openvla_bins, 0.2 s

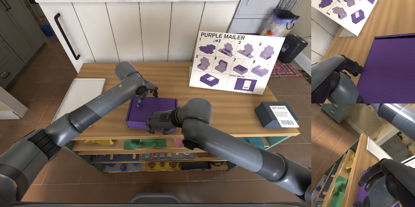R 13 113 580, -1 48 88, -97 -20 10, 30, tips 17 23 123, 26 70 125, 6 70 124, -15 70 121. L -41 -18 710, -11 68 72, -71 46 -54, 96, tips 17 11 122, 28 -97 126, 6 -107 124, -18 -107 121. Base. Head 0 53. Camera 1465, 0 -61 -80

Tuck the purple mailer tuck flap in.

128 128 128 128 128 128 81 128 128 128 128 128 128 128 128 128 128 128 128 128 128 128 128 128 128 248 128 128 128 128 125 127 128 128 128 128 128 128 128 128 128 128 128
